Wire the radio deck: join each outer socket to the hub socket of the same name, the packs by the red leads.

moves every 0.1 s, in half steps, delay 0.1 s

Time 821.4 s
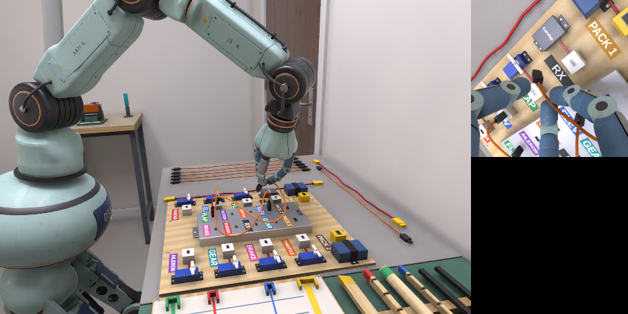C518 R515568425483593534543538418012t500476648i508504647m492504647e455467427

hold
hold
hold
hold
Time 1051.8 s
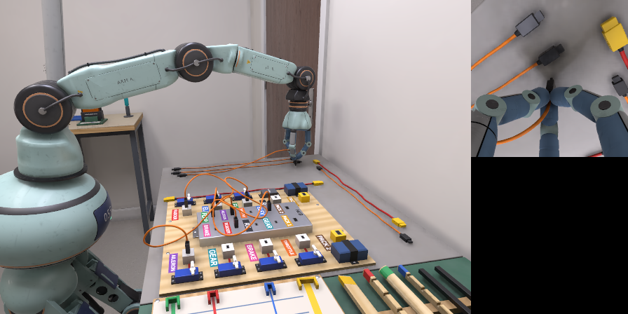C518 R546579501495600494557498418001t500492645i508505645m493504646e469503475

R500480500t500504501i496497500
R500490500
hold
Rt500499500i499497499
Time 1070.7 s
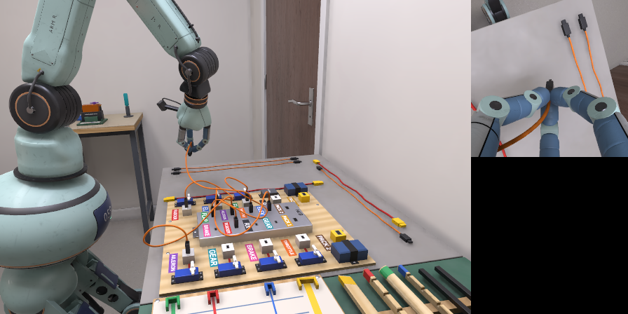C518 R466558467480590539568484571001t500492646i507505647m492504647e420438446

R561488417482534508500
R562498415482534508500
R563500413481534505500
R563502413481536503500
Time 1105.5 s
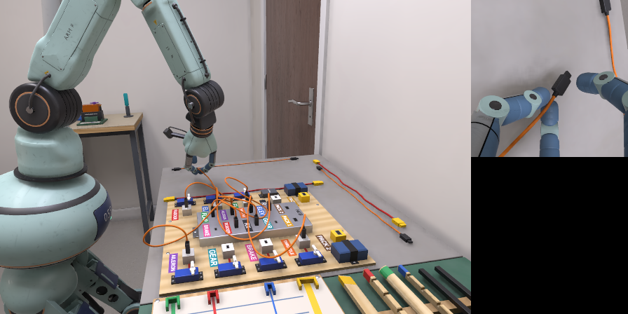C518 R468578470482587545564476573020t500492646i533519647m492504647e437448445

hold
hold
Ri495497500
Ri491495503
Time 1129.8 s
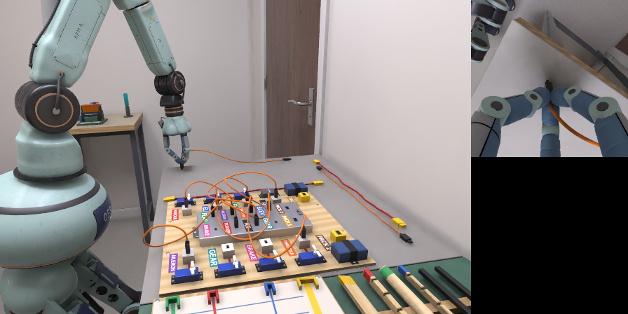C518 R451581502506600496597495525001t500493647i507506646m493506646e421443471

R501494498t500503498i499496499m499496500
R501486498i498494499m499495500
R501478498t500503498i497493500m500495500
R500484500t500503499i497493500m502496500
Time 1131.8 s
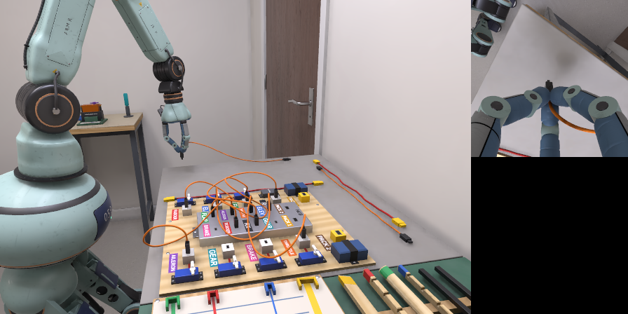C518 R452567498506600496597495523001t500492647i507505647m492505647e413438463

R526434424500512500500t500500499
R531454413499514502500
R534478406499516502500
R535492402500518500500
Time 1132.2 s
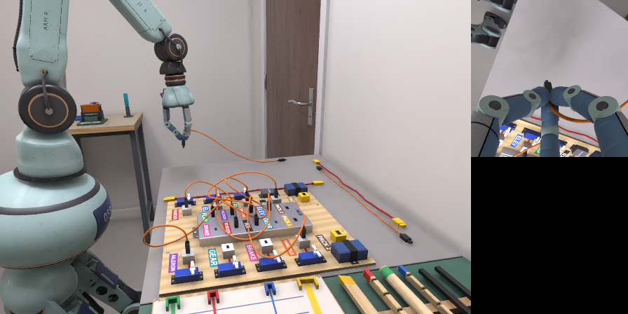C518 R458555481505600497599496513002t500491647i507504646m492505647e402433450

R535498396500518500500t500501500
R535502398499516502500
R537502398499518502500
R537502398500518500500
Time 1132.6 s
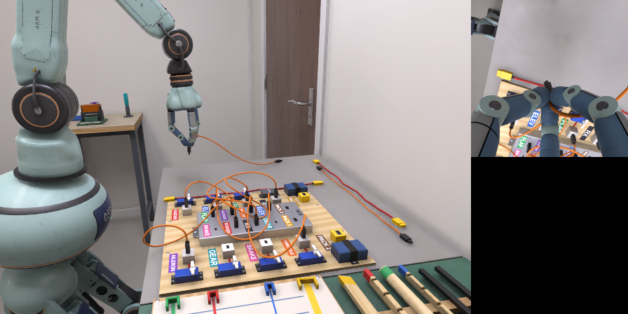C518 R466554459503600498600497500002t500491647i507504646m492505647e401433448

R533504397500518500500t500502500
R534504395499518502500
R536504394499516502500
R537502396497516501500t500500499i499499500
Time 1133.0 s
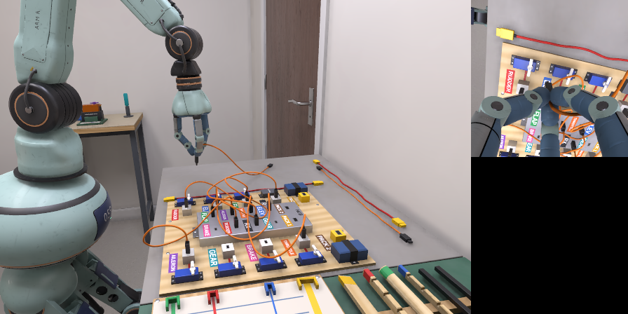C518 R473554437502600500599498487001t500492647i508505647m492505647e407434446

R535502398497518501500
R533506397499518502500
R533514397499516502500
R533528401499516502500t500501500
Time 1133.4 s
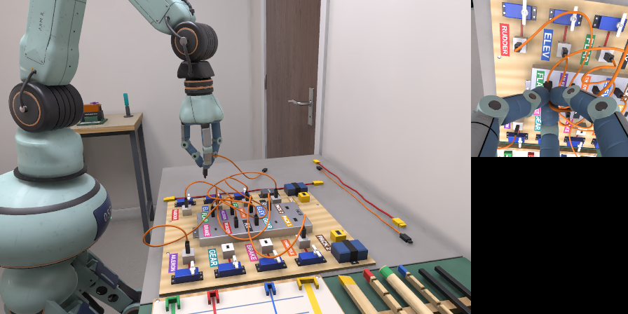C518 R481554415501600500597499475002t500491646i507504647m492505647e416437440

R531548413499516502500
R525562428500512500500
R516564450498508499500
R509554473
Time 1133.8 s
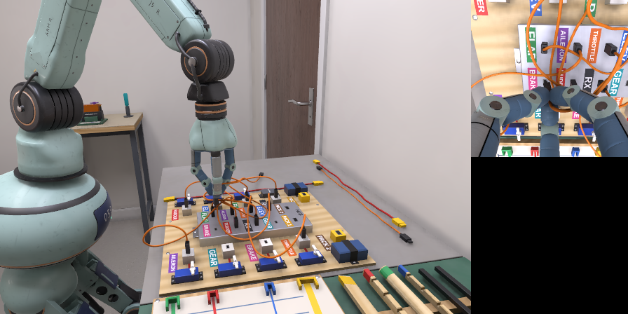C518 R487565398500600501594501465002t500492647i507504647m492505647e429444430

R504528491498502499500
hold
hold
hold
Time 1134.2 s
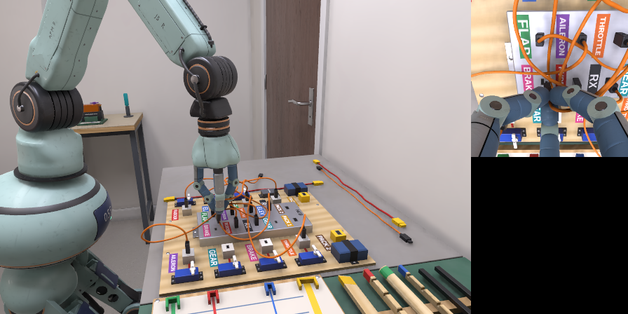C518 R488570396500600500593500464002t500492647i507504647m492505647e434448427

Rt500502499
hold
Rt500501500
hold
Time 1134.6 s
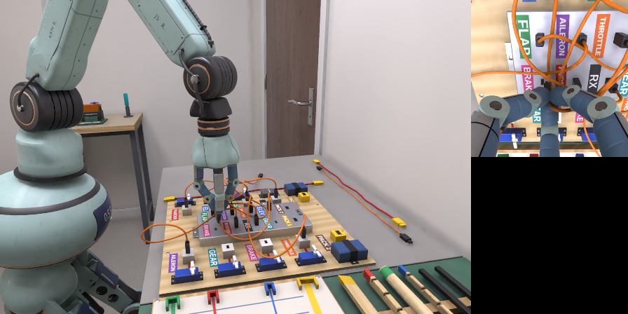C518 R488570396500600500593500464001t500492647i507504647m492505647e434448427

hold
hold
Rt500501499
R498502499
R494510498t500501498
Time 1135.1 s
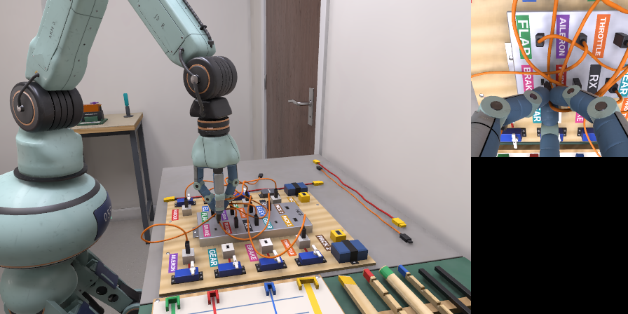C518 R488570396500600500593500464001t500492647i507504647m492505647e434448427

R491516494t500501500
R494514493
R498508495
R499506497
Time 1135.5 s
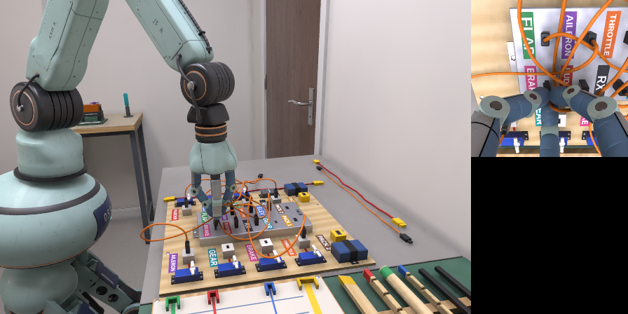C518 R487573395500600500593500464001t500492647i508504647m492505647e435448426

R501508498
R501508496
R500508496t500499500
hold
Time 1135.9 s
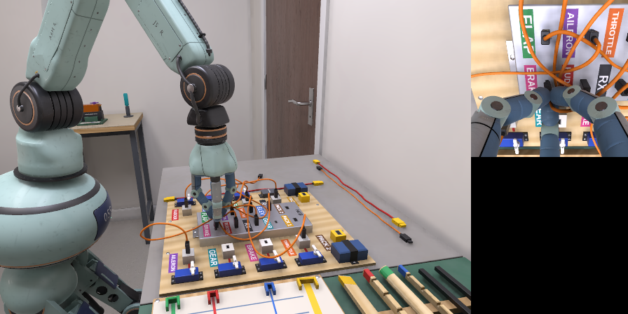C518 R487574394500600500593500464001t500493647i507505647m492505647e435449426

R501508498t500498500
hold
Rm501499500
Rt500499502m502498500
R501502498m503498499
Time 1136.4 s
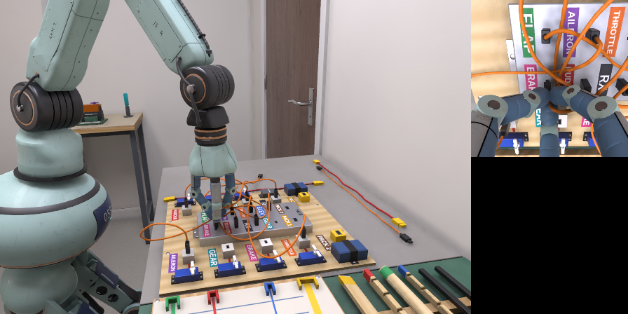C518 R487574394500600500593500464001t500492646i508504647m492504647e435449425

R501496498500504500500t500499503i498500499
R501498498500514500500t500500502i499500500
R501500498500526500500m501500499
R499500497500532500500t500501499
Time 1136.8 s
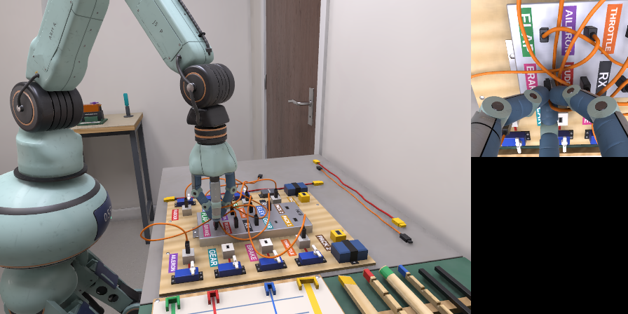C518 R487573394500600500592500460001t500492648i508504647m493504647e435449425

R499502497500530500500t500501497
R500504500500518500500t500501495
R500506500t500501495
R500508500t500501497
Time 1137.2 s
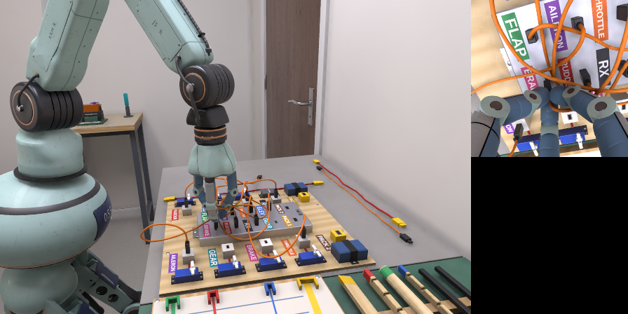C518 R487573394500600500582500442001t500492646i508504647m492504647e435449425

Rt500500501
R500506500t500500503i499500499
Ri498500499
Rt500500503
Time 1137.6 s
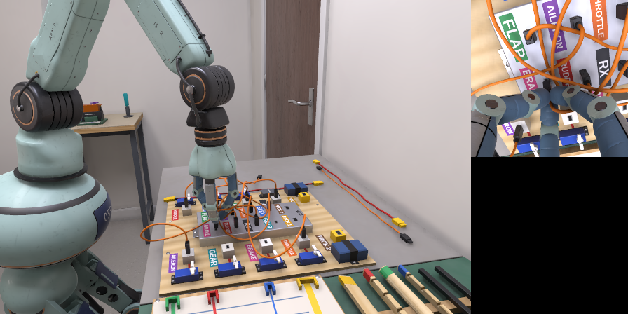C518 R487574393500600500582500442001t500492645i508505647m493505647e436449425

Rt500498504i499499499
Rt500496504
Rt500493504
Rt500490504
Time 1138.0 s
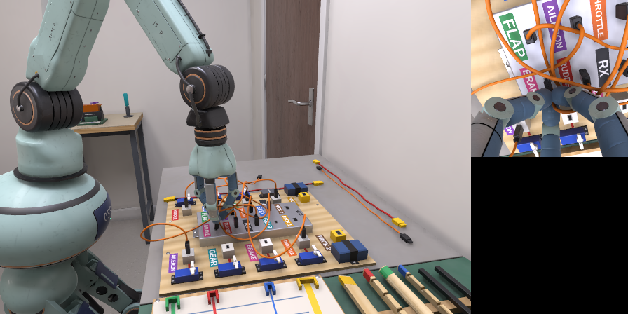C518 R487574393500600500582500442001t500495646i508506647m492506647e436449425

Rt500488504
R499504502t500487503
R499500502t500489501
R498496499t500500498i499500500
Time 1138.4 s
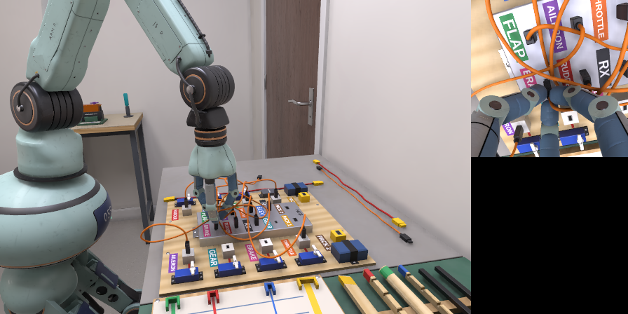C518 R487574394500600500582500442006t500485650i508504647m493505647e436449425

R499498497t500507498
R501500498t500509498
R501502498
R500504500t500504499
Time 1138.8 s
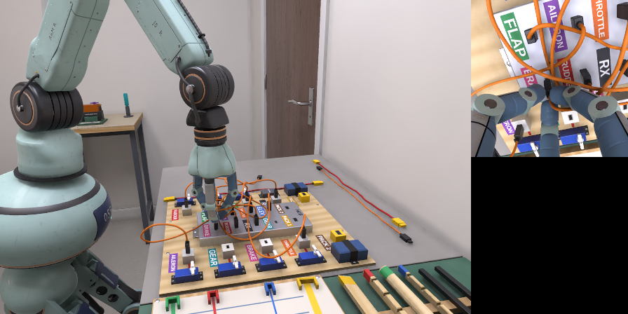C518 R486574393500600500582500442004t500488648i508504647m492505647e435449425

R500506500
hold
Rt500502499
Rt500503499
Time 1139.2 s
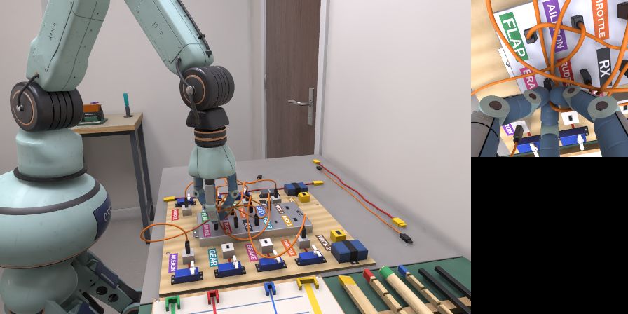C518 R486574393500600500582500442002t500491647i508504647m493505647e436449425

hold
Rt500503499
R499504504500496500500
R498504506500492500500
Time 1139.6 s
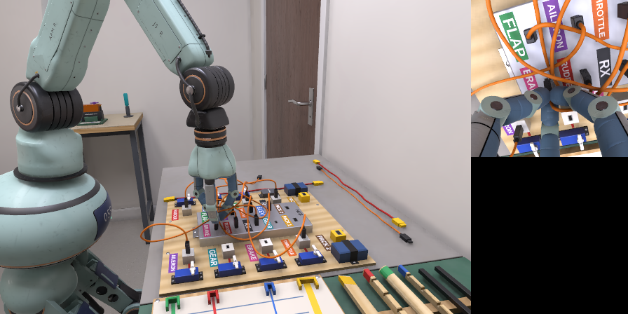C518 R487574393500600500582500442001t500492647i508505647m493505647e436449425

R498504506500492500500
R496504505500492500500t500501499
R497506503500478500500t500500499
R497506501500466500500t500499499
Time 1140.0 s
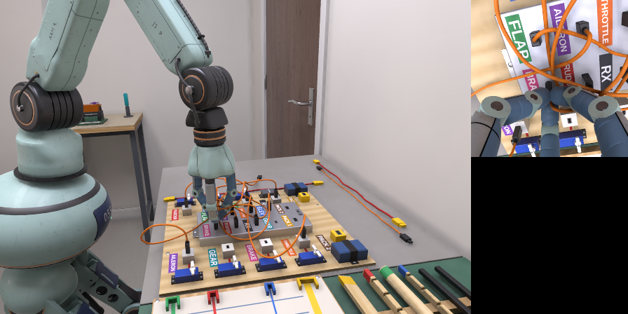C518 R486574394500600500585500447001t500493646i508505647m493505647e435449425

R498508499500490500500m501499500
R501508498500524500500t500500501i498500500m501499501
R501510498499542502500i497500500m501499501
R502512501499544502500i496501500
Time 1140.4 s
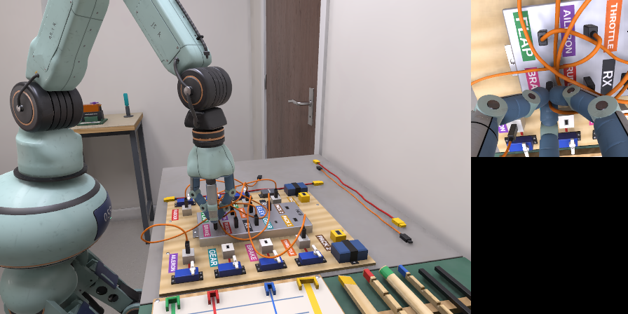C518 R486574394501600500587500451001t500491646i508504647m493504646e435449425

R502514501500516500500t500501500i495501500
R500516500502484501500t500502499i494501498m501500500
R500518500502478501500
R500522500500486500500
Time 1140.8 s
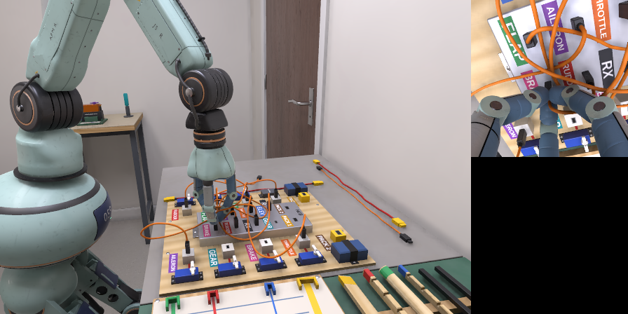C518 R486575394500600500581500442001t500491647i508503647m493503647e436450425

R500524500500492500500t500501499i499501499
R499526502i499502499m501502500
R500524500t500502499i498503499m501503500
R499518502t500503500i497503500m501504501
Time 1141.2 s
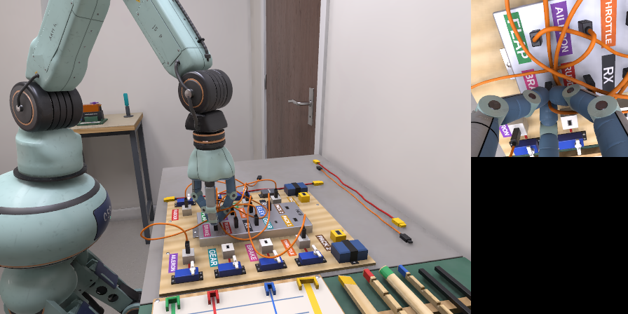C518 R486576394501600500585499447001t500491646i508503646m493503646e436450425

R501506503i495503501m501504503
R501496503t500503501i494503501m502503503
R502486501t500499500i499499500m500499500
R500480500m501496498
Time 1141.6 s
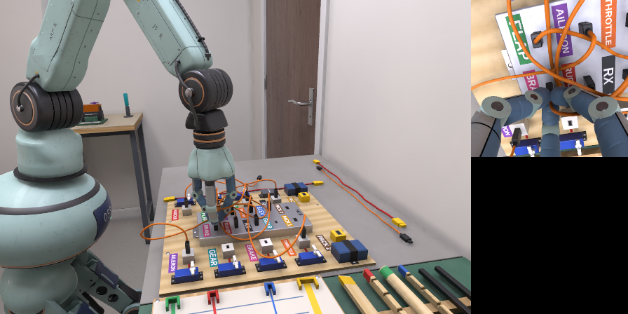C518 R486575394500600500585500447001t500493647i507505647m493506648e436449425

R501476498m501496498
R500478500m501499499
R500486500
Rt500501500
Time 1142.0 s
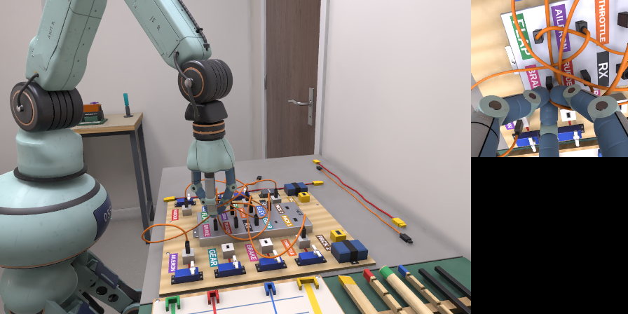C518 R486571394500600500585500447002t500491647i509504648m492504647e433448426

hold
hold
Rt500495500i509506500m496502500
hold
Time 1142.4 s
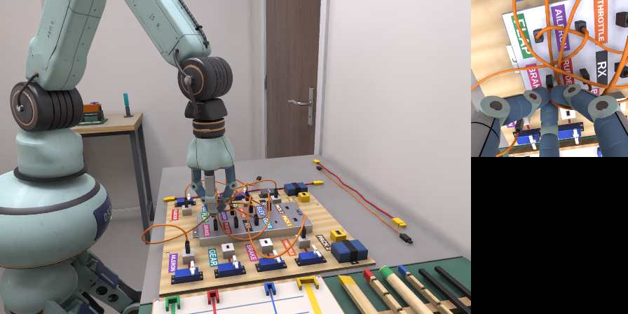C518 R486570394500600500585500447002t500492647i509505648m492504647e433447426

Ri509506499
Ri510506499m498501500
Ri511507500
Ri513508500
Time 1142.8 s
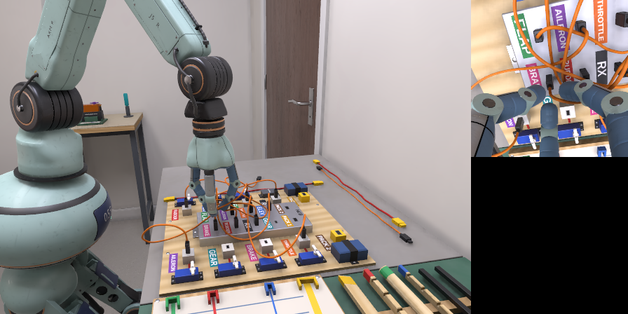C518 R486570394500600500585500447015t500487647i518510646m489506647e433447427

Ri511507501
Ri508505500
hold
hold
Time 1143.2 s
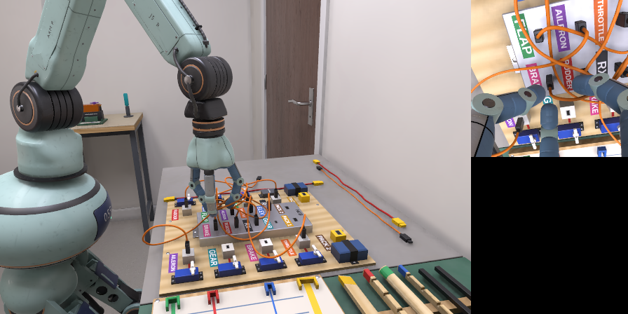C518 R486570394500600500585500447025t500487647i530517647m488507647e433447427

hold
R502472501
R504442506500498500500
R513432533500490500500
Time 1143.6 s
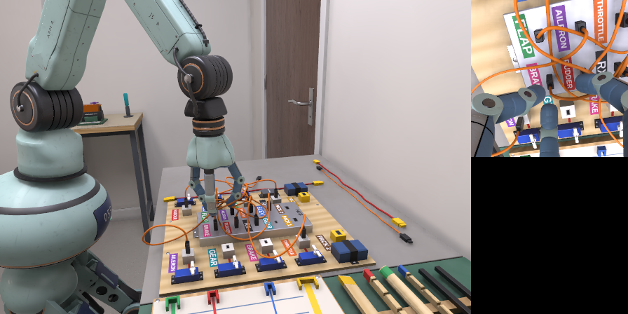C518 R486568394500600500585500448026t500487647i532518646m488507647e432446427

R522442563502480501500
R533460584502472501500
R537480595500468500500
R538494599500468500500
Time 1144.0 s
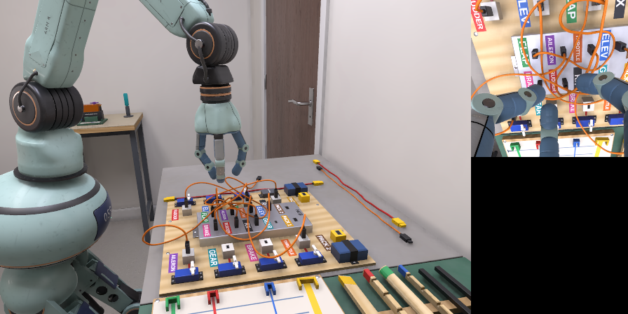C518 R490555406500600500591500459027t500487647i532519646m488507647e426442434

R537502601503468499500
R535508600504468500500
R536514598503468499500
R536522598503468499500
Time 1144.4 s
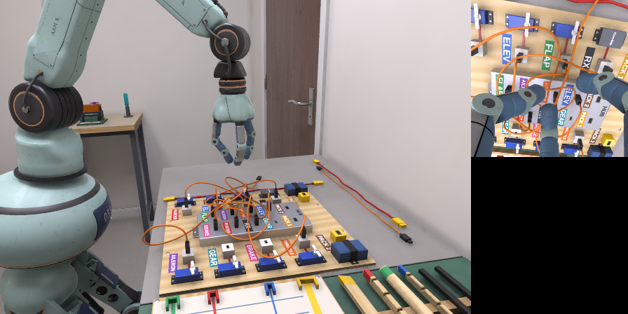C518 R498555428500600501599500483027t500487647i532519646m488507647e429443441

R536526598503468499500
R535532594503468499500
R534538593503468499500
R533546589503472499500
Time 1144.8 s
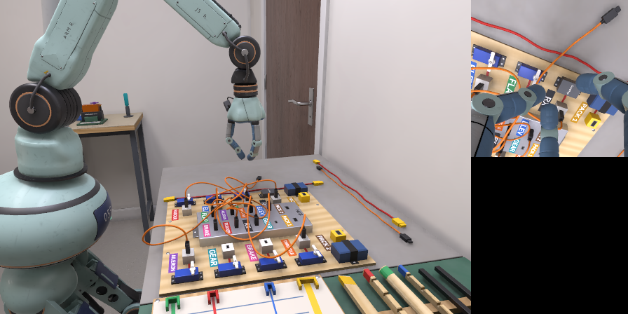C518 R505561450500600501600500507027t500487647i532519646m488507647e436447448

R531554584503474499500
R523556561501480498500
R514552540501486498500
R506530517
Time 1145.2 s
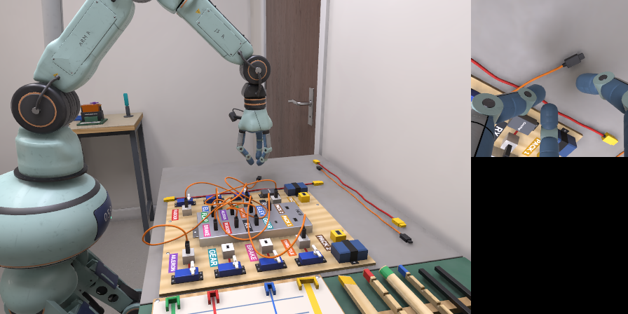C518 R512572467500600502597500526027t500487647i532519646m488507647e445455455

R500510504
hold
hold
R501518503498506499500
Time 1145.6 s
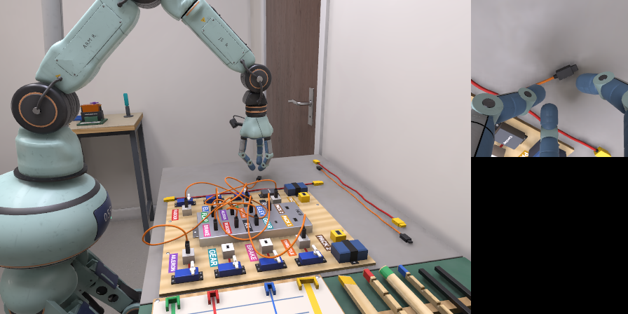C518 R512576469500600502596499529027t500487647i532519646m488507647e447457456

R500536504497510501500
R500540504497510501500
R499532502
R499524502498502499500
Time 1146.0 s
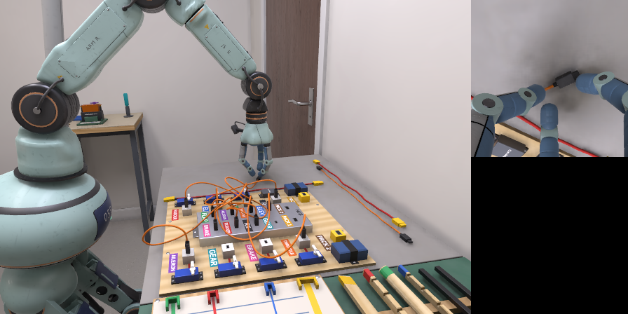C518 R512582470500600501597500523027t500487647i532519646m488507647e450461457

R499522502
hold
R500504500
Ri500500501
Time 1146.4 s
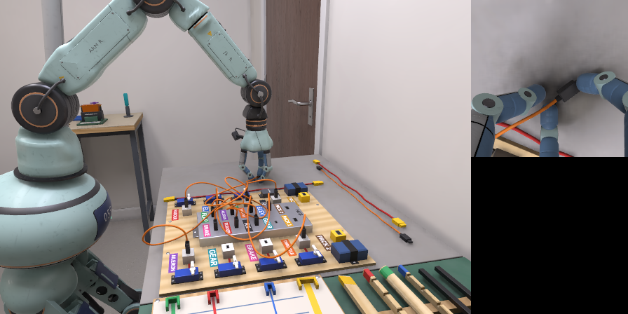C518 R512586470500600500597500522027t500487647i533519646m488507647e452463458

hold
Rt500505500m505497500
hold
Ri499500501
Ri499500500
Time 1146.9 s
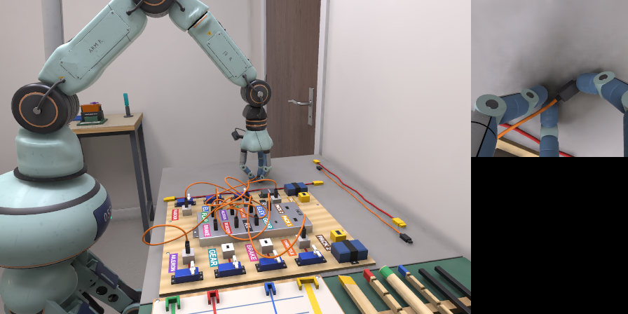C518 R512586470500600500597500522023t500490647i533519647m491505647e452463458

hold
hold
Ri499500499
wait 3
R500500500502502501500i500499501m501500499
